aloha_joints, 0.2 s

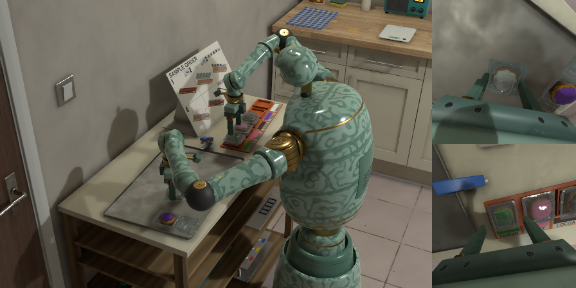R joints 132 32 -120 117 131 -81 93, 445 -134 81, -1 0 -100, 7 -100 0, 79. L joints 87 65 -73 114 124 -114 -74, 470 314 46, 2 -4 -100, -36 93 -4, 62. Torso joints 235. Base. Camera -431 1733 1275, 39 -76 -53, -89 -45 -1
[1.524, 1.142, -1.276, 1.990, 2.158, -1.981, -1.295, 0.57, 2.308, 0.564, -2.092, 2.037, 2.288, -1.414, 1.630, 0.72, 0.235, 0.000, 0.000, 0.000]

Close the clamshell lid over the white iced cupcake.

[1.545, 1.120, -1.300, 1.990, 2.165, -2.027, -1.248, 0.93, 2.309, 0.563, -2.092, 2.038, 2.289, -1.413, 1.632, 0.72, 0.235, 0.000, 0.000, 0.000]
